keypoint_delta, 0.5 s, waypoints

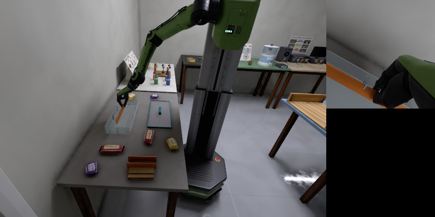R -252 570 949, -2 99 -10, -100 -2 4, 0, tips 16 38 125, 24 53 126, 6 53 126, -10 41 59. Base. Camera 1433, 2 53 85, 100 -5 0

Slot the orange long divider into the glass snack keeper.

R497516498502500500502500499t501507498i498496499m500497499r500500500 B500500500
